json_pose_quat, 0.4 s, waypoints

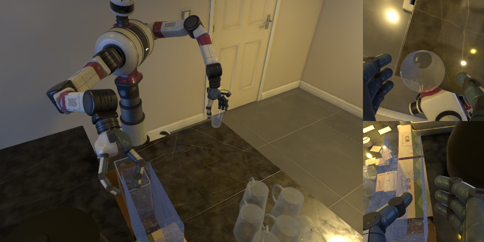R 452 -879 367, 50 -58 -64, -75 -66 0, 33, tips 0 -26 144, 23 26 146, 0 25 146, -23 24 146. L 583 -67 98, 15 -9 -98, -51 -86 0, 96, tips 0 60 145, 23 -55 146, 0 -55 146, -23 -55 146. Camera 696 -1258 873, -21 79 -58, 97 25 0
{"right": {"position": [0.452, -0.879, 0.367], "rotation": [0.174, 0.825, -0.375, 0.385], "gripper": 0.033, "thumb": [0.000, -0.026, 0.144], "index": [0.023, 0.026, 0.146], "middle": [0.000, 0.025, 0.146], "ring": [-0.023, 0.024, 0.146]}, "left": {"position": [0.583, -0.067, 0.098], "rotation": [0.022, 0.961, -0.264, 0.085], "gripper": 0.096, "thumb": [0.000, 0.060, 0.145], "index": [0.023, -0.055, 0.146], "middle": [0.000, -0.055, 0.146], "ring": [-0.023, -0.055, 0.146]}}

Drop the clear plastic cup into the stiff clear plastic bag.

{"right": {"position": [0.456, -0.884, 0.349], "rotation": [0.174, 0.824, -0.376, 0.386], "gripper": 0.025, "thumb": [0.000, -0.020, 0.144], "index": [0.023, 0.021, 0.146], "middle": [0.000, 0.021, 0.146], "ring": [-0.023, 0.020, 0.146]}, "left": {"position": [0.586, -0.069, 0.079], "rotation": [0.022, 0.960, -0.264, 0.087], "gripper": 0.090, "thumb": [0.000, 0.055, 0.146], "index": [0.023, -0.052, 0.147], "middle": [0.000, -0.052, 0.147], "ring": [-0.023, -0.052, 0.147]}}
